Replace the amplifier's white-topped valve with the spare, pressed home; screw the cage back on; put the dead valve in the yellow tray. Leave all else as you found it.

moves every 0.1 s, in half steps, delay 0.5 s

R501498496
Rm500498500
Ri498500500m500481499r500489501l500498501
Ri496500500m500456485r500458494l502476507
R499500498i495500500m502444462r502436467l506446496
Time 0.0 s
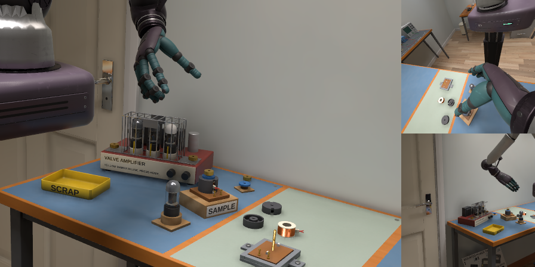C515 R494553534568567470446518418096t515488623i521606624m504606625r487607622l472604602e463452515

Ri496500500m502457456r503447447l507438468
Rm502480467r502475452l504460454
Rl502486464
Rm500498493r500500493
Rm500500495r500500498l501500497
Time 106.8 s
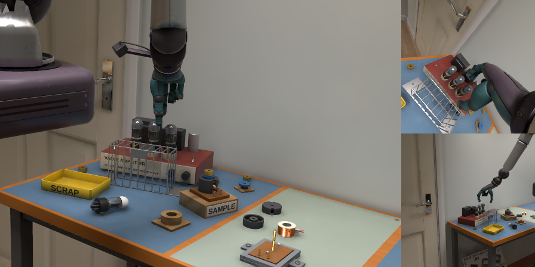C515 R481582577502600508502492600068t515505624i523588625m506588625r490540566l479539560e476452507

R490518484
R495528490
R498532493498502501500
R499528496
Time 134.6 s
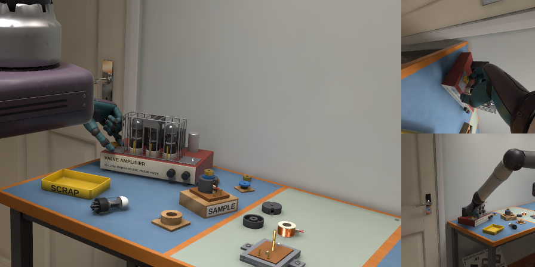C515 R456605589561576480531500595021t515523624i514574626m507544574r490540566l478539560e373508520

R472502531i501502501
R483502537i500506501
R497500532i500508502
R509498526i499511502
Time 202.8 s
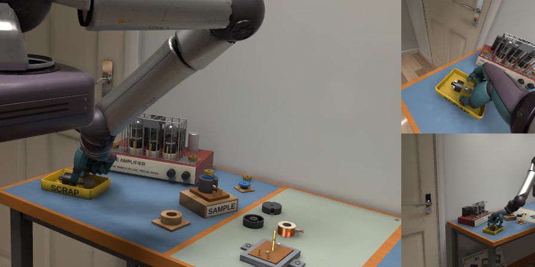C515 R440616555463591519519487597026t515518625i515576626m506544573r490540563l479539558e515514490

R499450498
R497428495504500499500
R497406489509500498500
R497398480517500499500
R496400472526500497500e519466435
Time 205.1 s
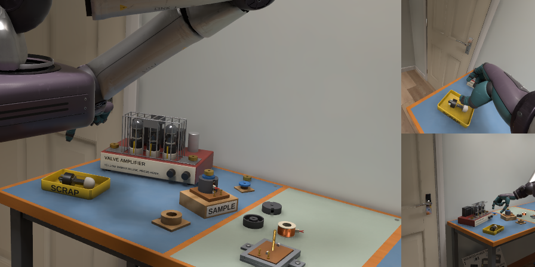C515 R439584549466585541518463591026t515518625i515576626m506543574r490540566l478539559e519501473

done
